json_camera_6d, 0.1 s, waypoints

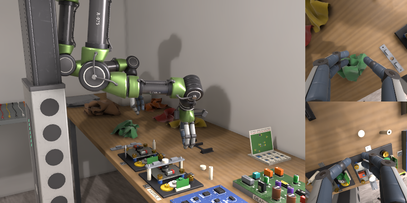R 133 163 1183, 4 99 15, 23 14 -96, 23, tips 0 -21 145, 12 19 147, -12 19 147. L -70 43 1546, 28 91 29, -28 37 -89, 34, tips 0 26 145, 12 -25 146, -12 -25 147. Base. Camera 1330, -2 -97 -22
{"right": {"position": [0.133, 0.163, 1.183], "rotation": [0.973, -0.072, 0.221, 0.230, 0.141, -0.963], "gripper": 0.023, "thumb": [0.000, -0.021, 0.145], "index": [0.012, 0.019, 0.147], "middle": [-0.012, 0.019, 0.147]}, "left": {"position": [-0.070, 0.043, 1.546], "rotation": [0.920, -0.165, -0.355, -0.275, 0.370, -0.887], "gripper": 0.034, "thumb": [0.000, 0.026, 0.145], "index": [0.012, -0.025, 0.146], "middle": [-0.012, -0.025, 0.147]}, "base": [0.000, 0.000, 0.000]}

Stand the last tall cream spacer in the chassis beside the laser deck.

{"right": {"position": [0.183, 0.178, 1.123], "rotation": [0.957, -0.081, 0.280, 0.288, 0.117, -0.950], "gripper": 0.023, "thumb": [0.000, -0.021, 0.145], "index": [0.012, 0.019, 0.147], "middle": [-0.012, 0.019, 0.147]}, "left": {"position": [-0.069, 0.043, 1.546], "rotation": [0.920, -0.165, -0.354, -0.276, 0.370, -0.887], "gripper": 0.034, "thumb": [0.000, 0.027, 0.146], "index": [0.012, -0.025, 0.146], "middle": [-0.012, -0.025, 0.147]}, "base": [0.000, 0.000, 0.000]}
